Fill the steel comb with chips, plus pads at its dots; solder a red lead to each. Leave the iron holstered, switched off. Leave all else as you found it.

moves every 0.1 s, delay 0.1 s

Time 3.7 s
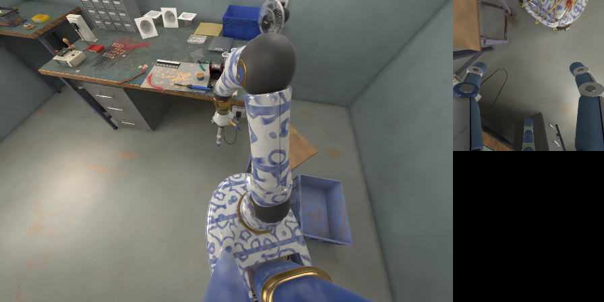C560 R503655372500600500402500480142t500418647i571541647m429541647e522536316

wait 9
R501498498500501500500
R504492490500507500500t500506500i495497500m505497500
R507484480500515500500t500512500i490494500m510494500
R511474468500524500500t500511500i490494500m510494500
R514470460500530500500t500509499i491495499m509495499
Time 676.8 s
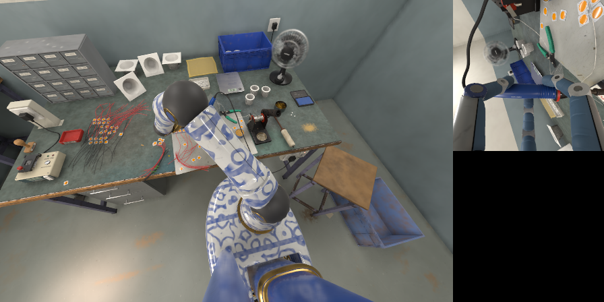C561 R476642387563533570430563534043t500464647i532516647m486508648e477560310

hold
hold
hold
hold
hold
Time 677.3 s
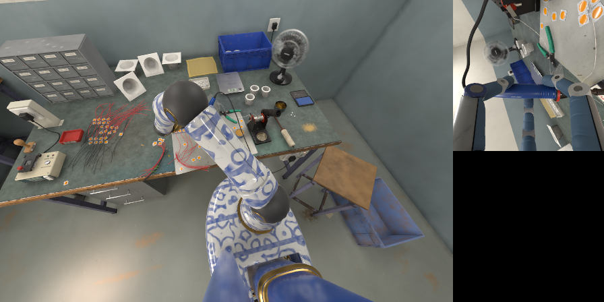C561 R476642387563533570430563534043t500464647i532516647m486508648e477560310

hold
hold
hold
hold
hold
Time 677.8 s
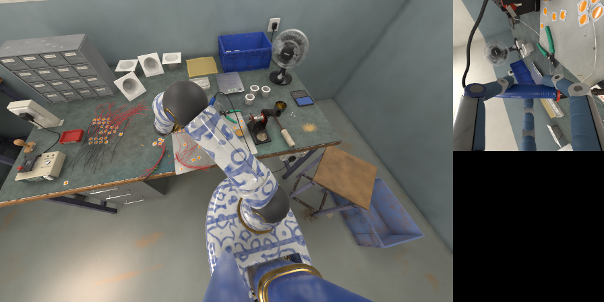C561 R476642387563533570430563534043t500464647i532516647m486508648e477560310

hold
hold
hold
hold
hold
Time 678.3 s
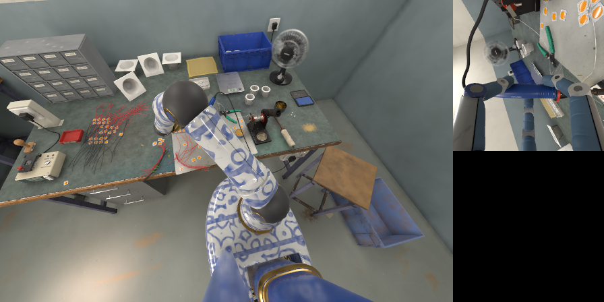C561 R476642387563533570430563534043t500464647i532516647m486508648e477560310

R501500500
hold
R501500501
hold
hold
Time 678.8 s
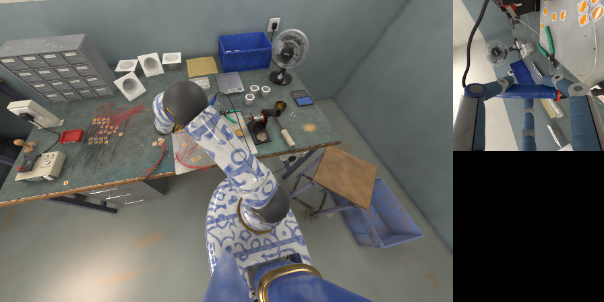C561 R476642387563533570430563534043t500464647i532516647m486508648e478560310

hold
hold
hold
hold
hold
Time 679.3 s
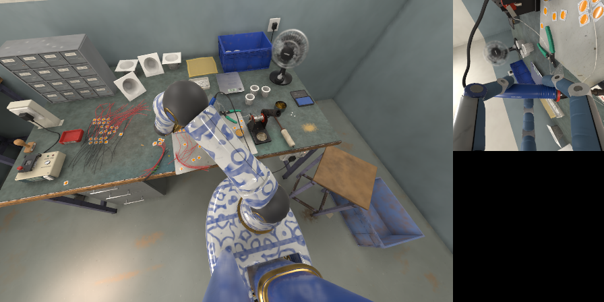C561 R476642388563533570430563534043t500464647i532516647m486508648e478560310

hold
hold
hold
hold
hold
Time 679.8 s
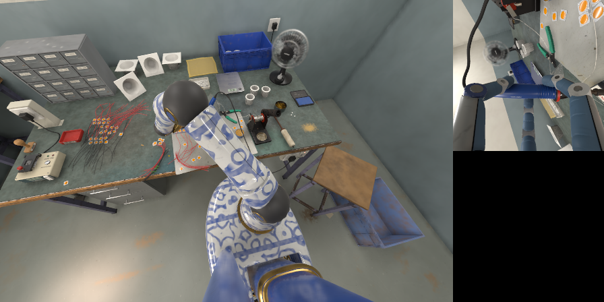C561 R476642388563533570430563534043t500464647i532516647m486508648e478560310

hold
hold
hold
hold
hold
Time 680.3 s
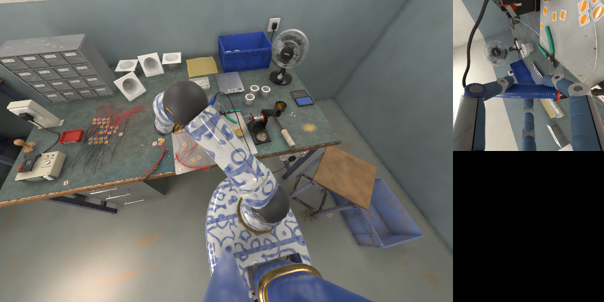C561 R476642388563533570430563534043t500464647i532516647m486508648e478560310

hold
hold
hold
hold
hold
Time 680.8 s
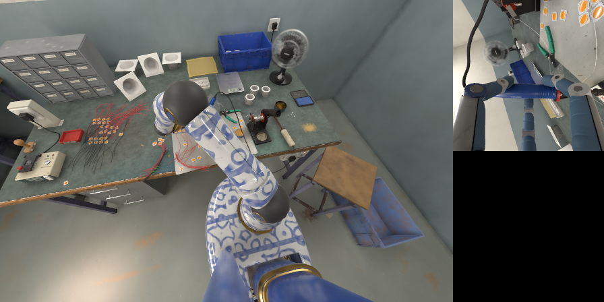C561 R476642388563533570430563534043t500464647i532516647m486508648e478560310

hold
hold
hold
hold
hold
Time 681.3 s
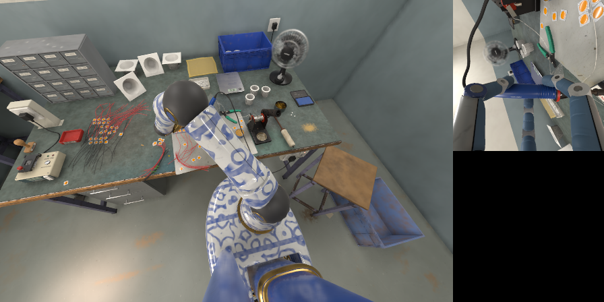C561 R476642388563533570430563534043t500464647i532516647m486508648e478560310

hold
hold
hold
hold
hold
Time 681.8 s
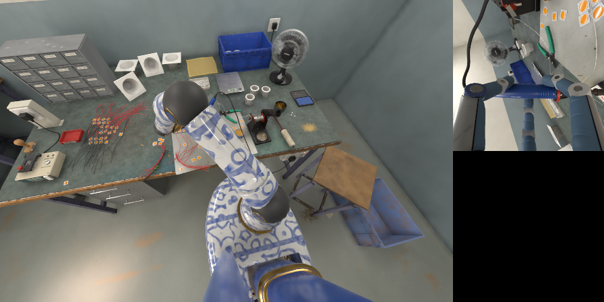C561 R476642388563533570430563534043t500464647i532516647m486508648e478560310

hold
R499499499
R498498499
R497498499
R498497499
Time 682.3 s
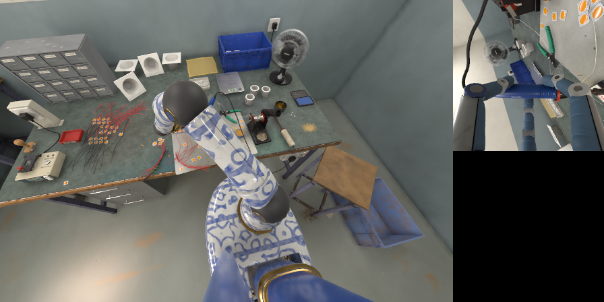C561 R476642387564533570430563534043t500464647i532516647m486508648e477560310

R498496499e503498502
R498495499
R498496499
hold
R500499500
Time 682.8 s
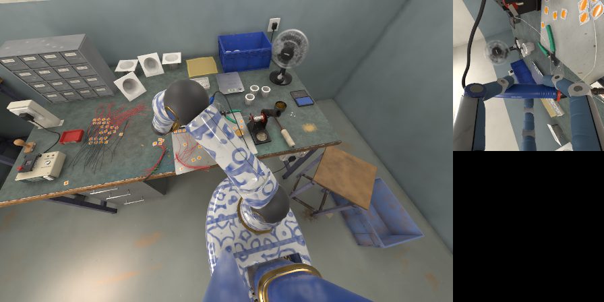C561 R475641387564533570430563534043t500464647i532516647m486508648e478559310

hold
hold
hold
hold
hold
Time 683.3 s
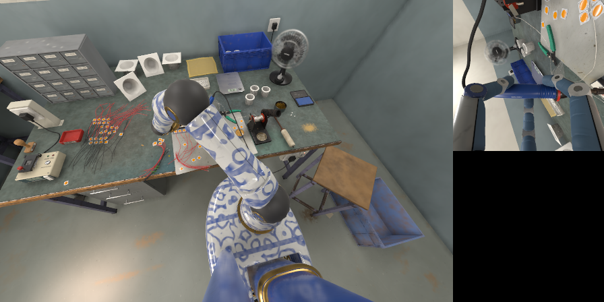C561 R475640387564533570430563534043t500464647i532516647m486508648e478559310

hold
hold
hold
hold
hold
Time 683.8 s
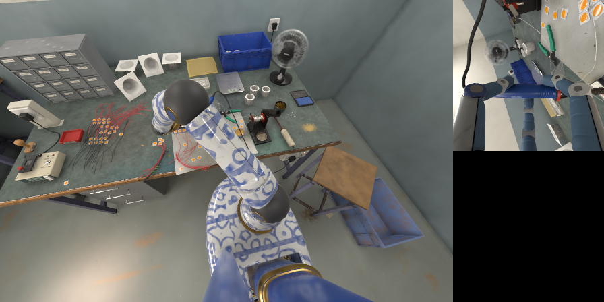C561 R475640387564533570430563534043t500464647i532516647m486508648e478559310

R495498499
R489496498
R482497497
R478498496
R479500497
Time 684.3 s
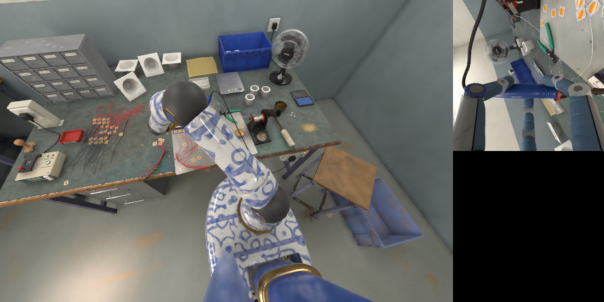C561 R471639386564533570430563534043t500464647i532516647m486508648e477560310

R484502498
R492502499
hold
hold
hold
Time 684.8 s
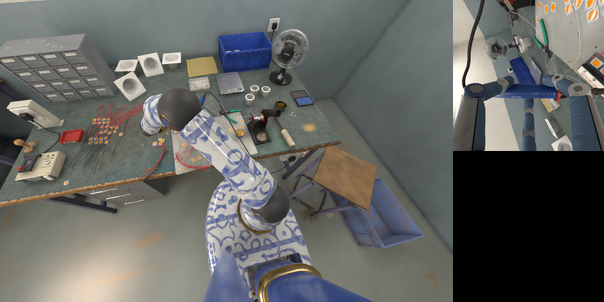C561 R464640385564533570430563534043t500464647i532516647m486508648e474564309

hold
hold
hold
hold
hold
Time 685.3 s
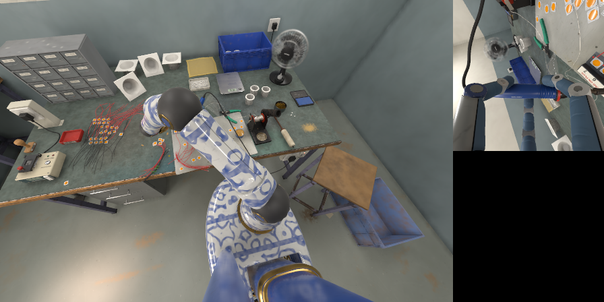C561 R464640385564533570430563534043t500464647i532516647m486508648e474564309

R500500500
R500501500
hold
R500501500
hold
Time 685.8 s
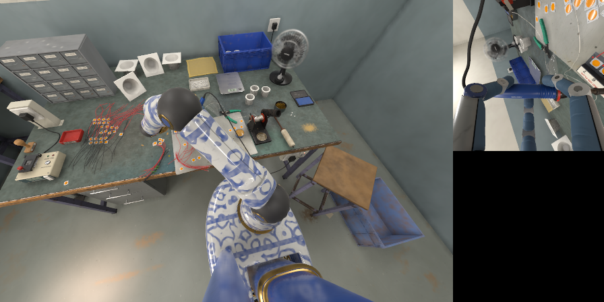C561 R464640385564533570430563534043t500464647i532516647m486508648e473564309

hold
hold
R500500500
R501501500
hold
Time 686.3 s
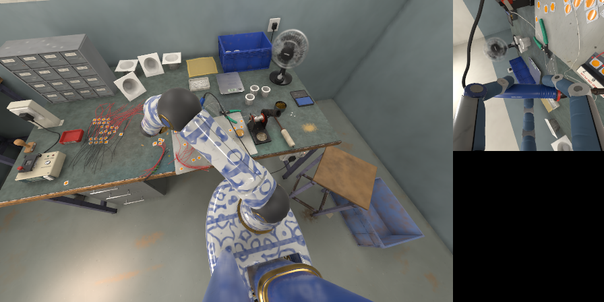C561 R464641385564533570430563534043t500464647i532516647m486508648e473564309

hold
R500500499
hold
hold
hold
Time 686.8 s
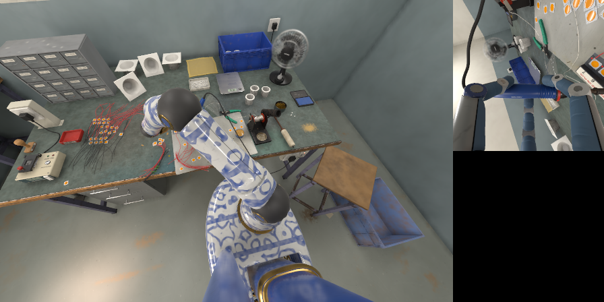C561 R464641385564533570430563534043t500464647i532516647m486508648e473564309

R500498500
R500496500
hold
R499499500
hold
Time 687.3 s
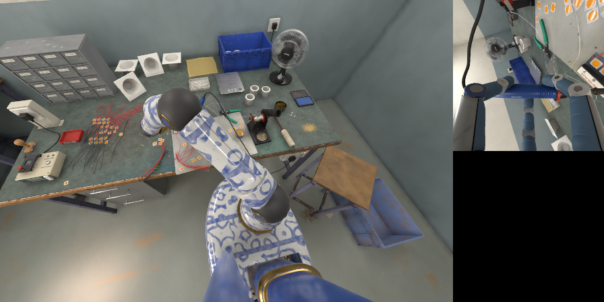C561 R464640385564533570430563534043t500464647i532516647m486508648e474564309

hold
hold
hold
R500499500
hold
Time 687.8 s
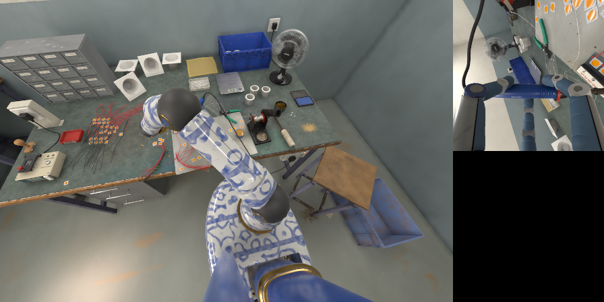C561 R464640385564533570430563534043t500464647i532516647m486508648e473564309

hold
hold
R500501500
R500502501
hold
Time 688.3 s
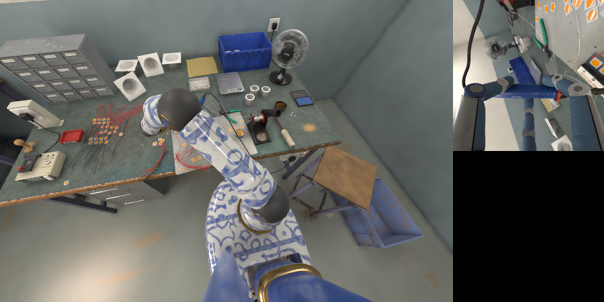C561 R464641385564533570430563534043t500464647i532516647m486508648e473564309

hold
hold
hold
hold
R500501500
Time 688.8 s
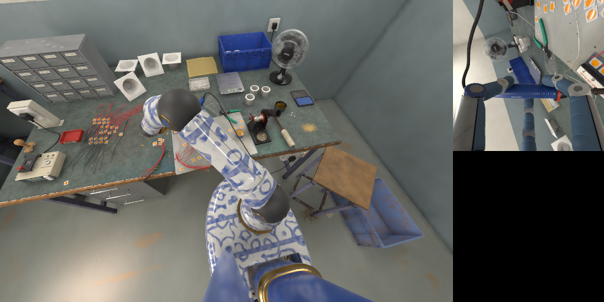C561 R464641385564533570430563534043t500464647i532516647m486508648e473564309

R501502499
hold
hold
hold
hold
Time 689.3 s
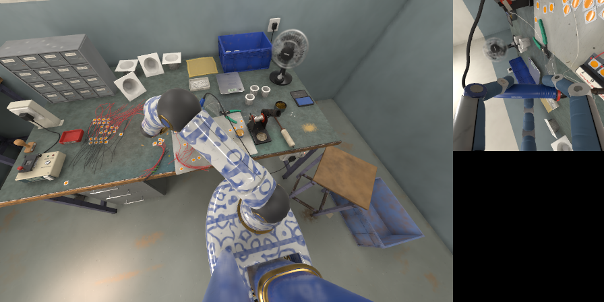C561 R464642385564533570430563534043t500464647i532516647m486508648e473564310

hold
R500500500
R499501501
hold
R500500500
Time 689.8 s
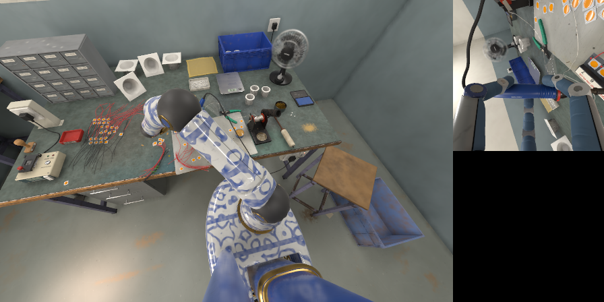C561 R464642385564533570430563534043t500464647i532516647m486508648e473565310

hold
hold
hold
hold
hold
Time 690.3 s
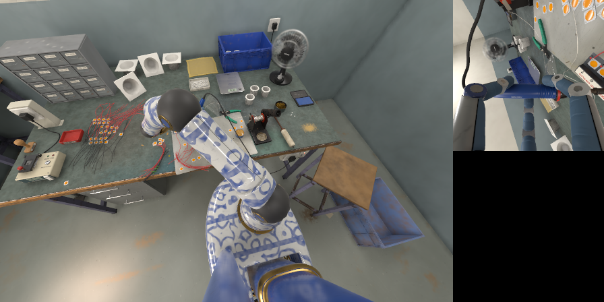C561 R464642385564533570430563534043t500464647i532516647m486508648e473565310

hold
hold
hold
hold
hold
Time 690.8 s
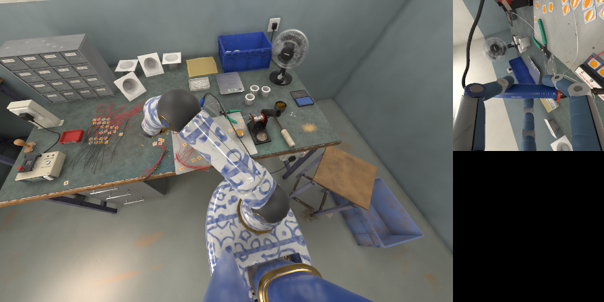C561 R464642385564533570430563534043t500464647i532516647m486508648e473565310

hold
hold
hold
hold
hold
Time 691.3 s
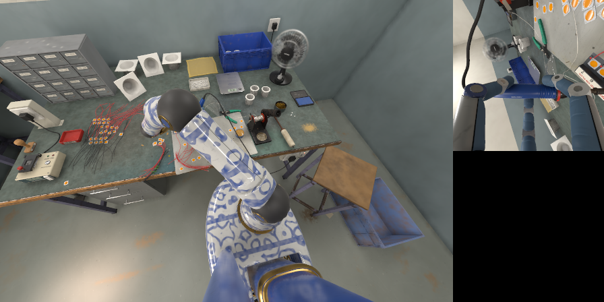C561 R464642385564533570430563534043t500464647i532516647m486508648e473565310

hold
hold
hold
hold
hold
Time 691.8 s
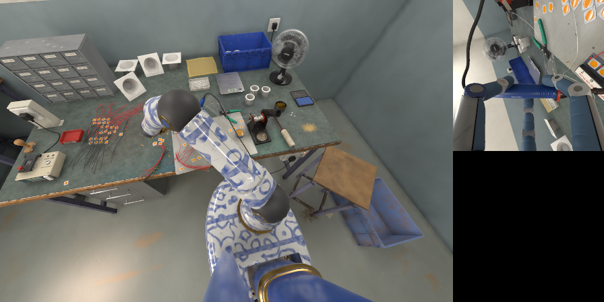C561 R464642385564533570430563534043t500464647i532516647m486508648e473565310

hold
hold
hold
hold
hold
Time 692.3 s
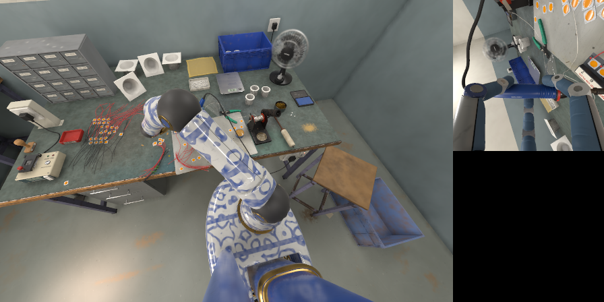C561 R464642385564533570430563534043t500464647i532516647m486508648e473565310

hold
R500496500
R500494500
R500495500
hold
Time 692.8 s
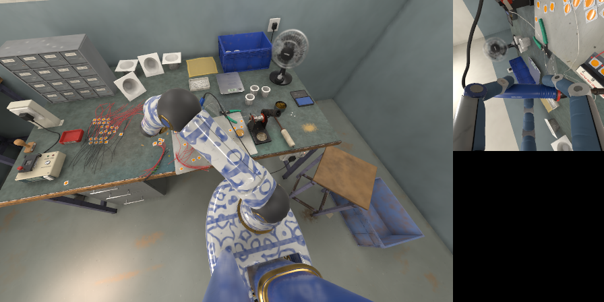C561 R464641385564533570430563534043t500464647i532516647m486508648e473564309

R500499500
hold
R501499500499501501500
R506500499497508503500
R512501499493516506500
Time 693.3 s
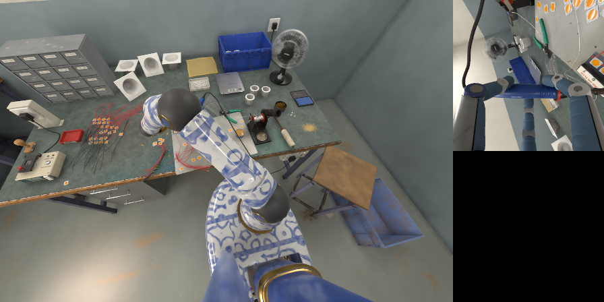C561 R464640385564534569430563534043t500464647i532516647m486508648e474564309

R519503498489526509500
R524506498485533513500
R527511497482536515500
R528515496481535516500
R523516495483529515500
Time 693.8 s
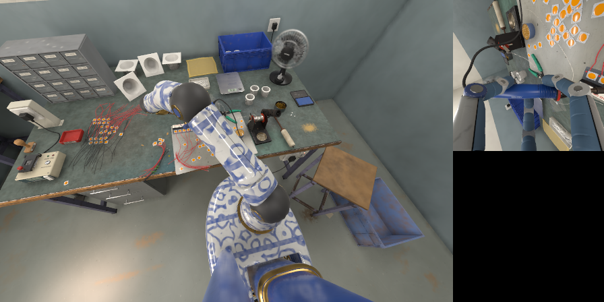C561 R472643383578554533437560550043t500464647i532516647m486509648e479568320

R518514496487521512500
R510509497492512507500
R504503499
hold
hold
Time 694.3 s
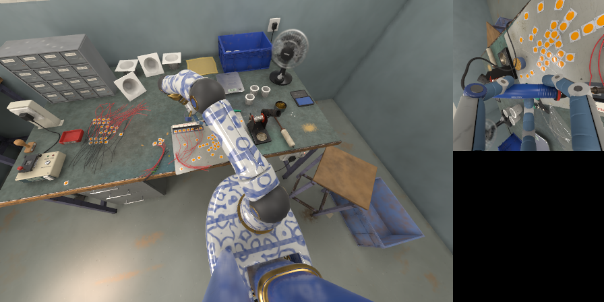C561 R481650380569571489447561559043t500464647i532516647m486509648e487573330

hold
hold
hold
hold
R500500500500500501500
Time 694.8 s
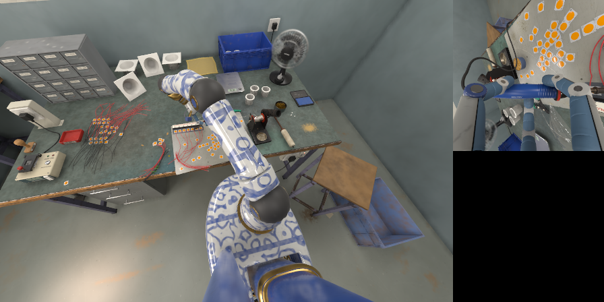C561 R481650380569571489447561559043t500464647i532516647m486509648e487573330

hold
hold
hold
R500500501
R499502502
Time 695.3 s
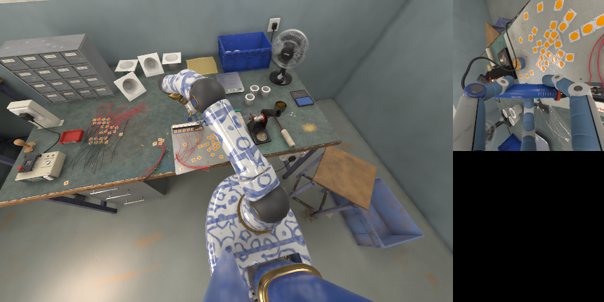C561 R481650380569572489446560559043t500464647i532516647m486509648e487573330

hold
hold
hold
hold
hold
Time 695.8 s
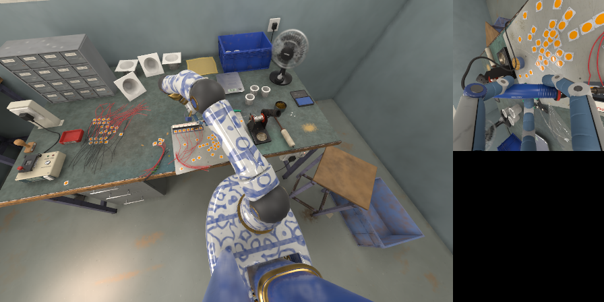C561 R481651381569572489446560559043t500464647i532516647m486509648e487574331

R501500500
R501501500
hold
hold
R500500500
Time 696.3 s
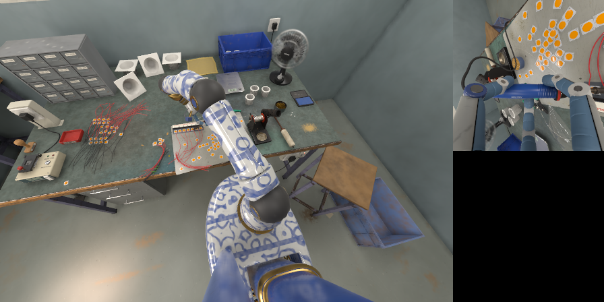C561 R481651381569572489446560559043t500464647i532516647m486509648e487574331

hold
hold
hold
hold
R501500500
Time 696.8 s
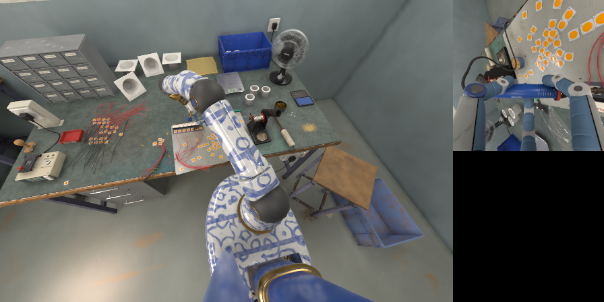C561 R481651381569572489446560559043t500464647i532516647m486509648e487574331

R501501500
hold
hold
hold
hold
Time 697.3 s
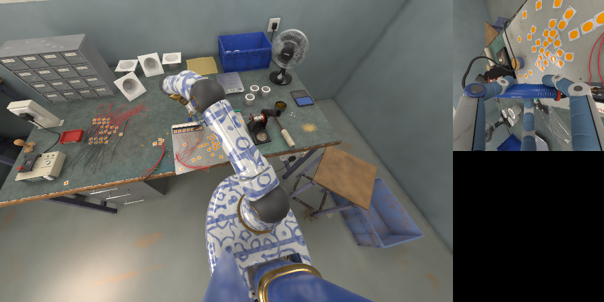C561 R481651381569572489446560559043t500464647i532516647m486509648e487574331

hold
hold
hold
hold
R500499500500500499500
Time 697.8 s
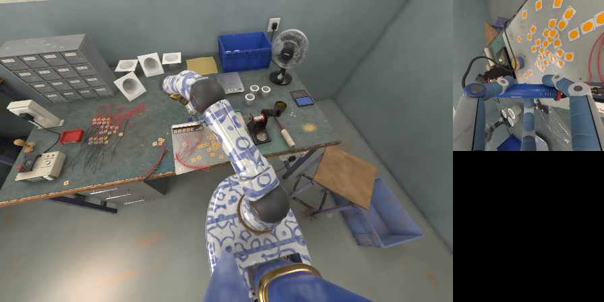C561 R481651381569572489446560559043t500464647i532516647m486509648e487574331

hold
R500500500
hold
hold
hold
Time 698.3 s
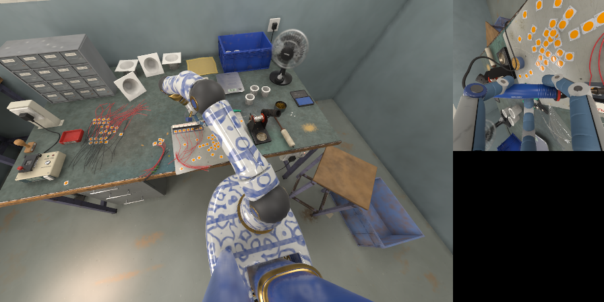C561 R481651381569571489447560559043t500464647i532516647m486509648e486574331

hold
hold
hold
hold
hold
